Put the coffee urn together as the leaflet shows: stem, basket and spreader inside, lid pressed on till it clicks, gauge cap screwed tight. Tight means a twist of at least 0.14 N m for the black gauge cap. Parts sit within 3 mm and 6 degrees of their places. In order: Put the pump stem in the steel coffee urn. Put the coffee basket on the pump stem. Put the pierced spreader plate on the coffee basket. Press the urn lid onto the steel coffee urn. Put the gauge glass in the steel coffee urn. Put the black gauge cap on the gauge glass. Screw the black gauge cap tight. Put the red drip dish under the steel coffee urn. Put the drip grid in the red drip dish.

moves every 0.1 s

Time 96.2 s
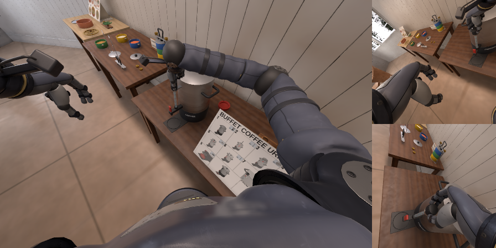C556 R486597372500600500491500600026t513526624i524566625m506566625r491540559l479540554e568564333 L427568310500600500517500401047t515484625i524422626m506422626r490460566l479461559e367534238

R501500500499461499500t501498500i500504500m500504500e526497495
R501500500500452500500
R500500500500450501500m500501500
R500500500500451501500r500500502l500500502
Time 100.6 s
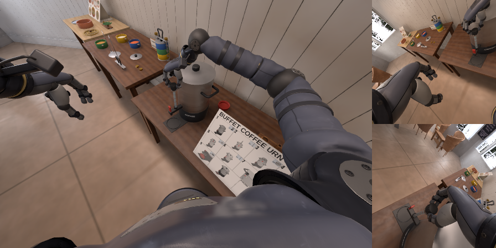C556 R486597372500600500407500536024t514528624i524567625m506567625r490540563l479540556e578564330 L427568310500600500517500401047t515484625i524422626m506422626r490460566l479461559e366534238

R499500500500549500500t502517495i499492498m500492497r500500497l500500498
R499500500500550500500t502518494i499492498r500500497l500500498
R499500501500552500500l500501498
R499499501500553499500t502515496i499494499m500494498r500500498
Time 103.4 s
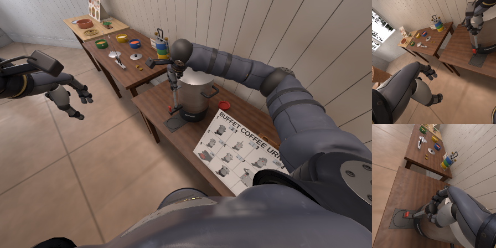C556 R486598372500600499479501598023t514528624i524566625m506566625r491540559l479539553e570564332 L427568310500600500517500402047t515484625i524422626m506422626r490460566l479461559e366534238

Rt500499500i500501500m500501500r500500501l500500501
R500500501500487499500t501498500i500503500m500502500
R500500500500465499500t501498500i500504500m500503500
R501500500500454500500t501499500i500502500e531498493
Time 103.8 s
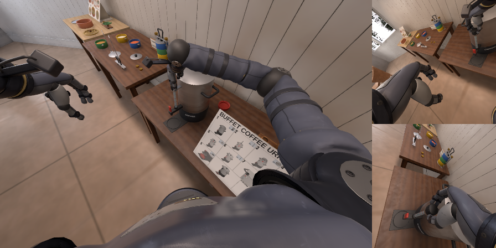C556 R486598372500600500469500595029t514524624i524569625m506568625r491540560l479539554e571565332 L427568310500600500517500401047t515484625i524422626m506422626r490460566l479461559e366534238

R501500500500451500500
R501500500500451500500r500500501l501500501
R500500500500452500500r500500502l501500502
R500500501500452501500t501499500m500501500r500501503l500499502
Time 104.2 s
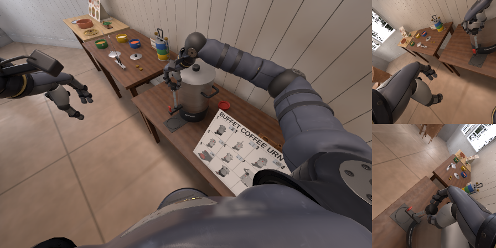C556 R486598372501600500415501553031t514524624i524570625m506569625r491540561l479539555e579564330 L427568310500600500517500401047t515484625i524422626m506422626r490460566l479461559e366534238

R500500501499452501500t501501500r499500504l500500505
R500499500499457501500t501505500i500496500m500496500r499500504
R500499500500464501500t500505500
R500500500500476501500t500501500i500496500
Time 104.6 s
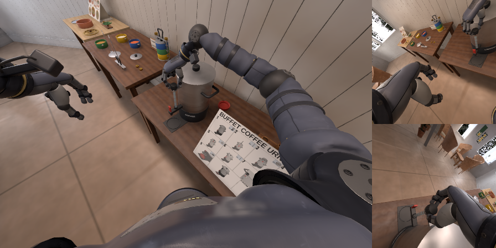C556 R486597372500600500400500493027t516526625i524567625m506567625r490540565l479539560e572566331 L427568310500600500517500402047t515484625i524422626m506422626r490460566l479461559e366534237

R500500500500490500500t499502500i499500500m500501500
R500500500500511499500t500510498i499497499m500497499r500500499l500500498
R501501500500533499500t501518495i499493498m500494498r500500497
R501501500501546500500t501521494i499491498m500491497l501500497
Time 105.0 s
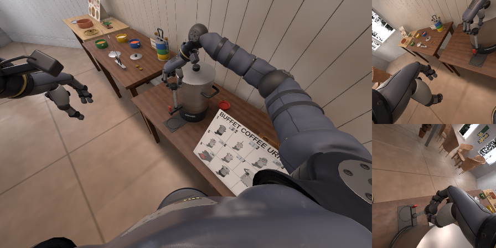C556 R486598372501600499400501506024t515527624i523567625m506567625r490540564l479539558e574566331 L427568310500600500517500401047t515484625i524422626m506422626r490460566l479461559e366534237

R500500499501548500500t502519494r500500497
R499500500500548500500t502519494i499490497m499491497r500500497l501501497
R499500500500549500500
R499500500500550500500t503519494r500500497l500500498
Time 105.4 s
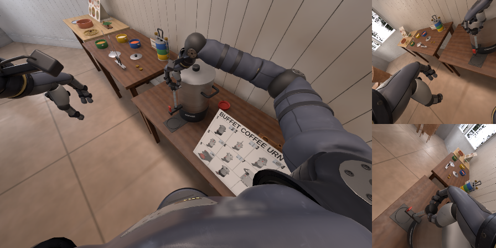C556 R486598372501600500428501570023t514528624i524566625m506566625r490540561l479540555e578564330 L427568310500600500517500401047t515484625i524422626m506422626r490460566l479461559e366534238

R499500501500552500500r500501497l500500498
R500500501500554500500
R500500501501540500500t504520494i498491498r500501498l500501498
R500500501500519499500
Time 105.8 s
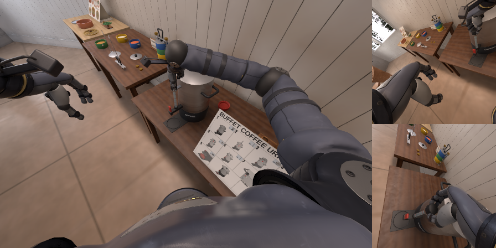C556 R486598372499600500485500599023t514528624i524566625m506566625r490541558l479540553e568565333 L427568310500600500517500402047t515484625i524422626m506422626r490460566l479461559e366534238

hold
Rr500501499l500501499
R500500501500500500500t504518495i499492498m500493498
Rt501508498i499496499m500497499
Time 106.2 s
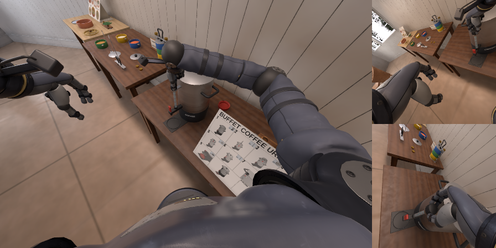C556 R486598372500600500494500600023t515528624i524566625m506565625r490542556l478542551e566564333 L427568310500600500517500401047t515484625i524422626m506422626r490460566l479461559e366534238

R500500501500499500500t499500500i500501500m500501500r500499501l500499501
R500500501499485500500t500498500i500502500m500502500
R500500500499466500500t500498500i500503500m500503500
R501500500500455500500t500498500i500503500m500503500
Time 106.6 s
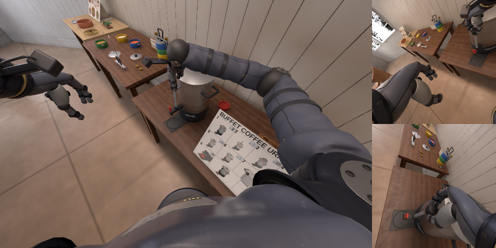C556 R486598372500600499471501596028t515524625i524568625m506568625r490541557l478541552e571565332 L427568310500600500517500401047t515484625i524422626m506422626r490460566l479461559e367534238

R502500500500451500500m500501500e527499493
R501500500500451500500r500500501l501500501
R500500500500452501500m500501500r500500503l501498503
R499500500499452501500t501500500r500499503
